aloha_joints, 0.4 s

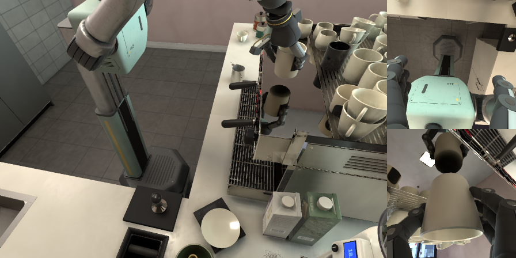R joints 136 -3 147 55 73 37 100, 731 -211 473, 36 32 -88, -66 75 1, 63, tips 0 -42 145, 23 34 147, 0 39 147, -23 34 146. L joints 162 3 -125 77 73 107 36, 334 -48 635, 0 0 -100, 0 -100 0, 126, tips 0 76 145, 23 -74 147, 0 -74 147, -23 -74 147. Torso joints 872. Camera 614 -862 844, -19 65 -74, 97 23 -5
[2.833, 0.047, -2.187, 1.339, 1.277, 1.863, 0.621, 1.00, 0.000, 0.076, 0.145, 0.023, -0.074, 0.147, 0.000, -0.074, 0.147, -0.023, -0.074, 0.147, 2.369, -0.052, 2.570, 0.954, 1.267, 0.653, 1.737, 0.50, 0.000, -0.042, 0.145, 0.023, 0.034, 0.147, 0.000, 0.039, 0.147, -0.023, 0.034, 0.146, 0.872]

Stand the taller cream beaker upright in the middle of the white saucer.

[2.833, 0.047, -2.188, 1.339, 1.278, 1.863, 0.621, 1.00, 0.000, 0.076, 0.145, 0.023, -0.074, 0.147, 0.000, -0.074, 0.147, -0.023, -0.074, 0.147, 2.372, -0.057, 2.566, 0.965, 1.267, 0.647, 1.732, 0.38, 0.000, -0.019, 0.141, 0.023, 0.022, 0.145, 0.000, 0.021, 0.144, -0.023, 0.022, 0.144, 0.872]
